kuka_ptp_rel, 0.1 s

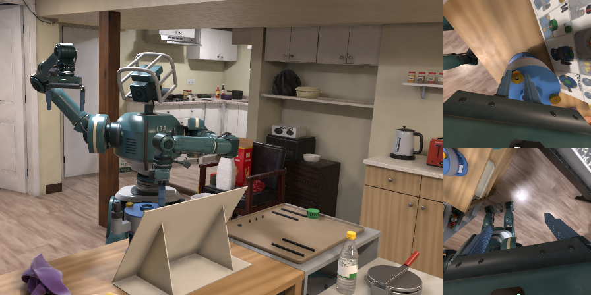R joints -1 134 40 98 -36 111 -144, 297 -292 467, 0 0 -100, 0 -100 0, 110. L joints 94 23 -85 80 -88 97 147, 521 89 177, 0 -1 -100, 100 0 0, 24. Torso joints 412. Base. Camera 2033 154 652, -98 9 -18, 8 100 5

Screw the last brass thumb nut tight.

L: PTP_REL {A1 -0.05, A2 -0.03, A3 0.07, A4 -0.06, A5 -0.03, A6 0.07, A7 -4.80}
L: GRIP(15.7)
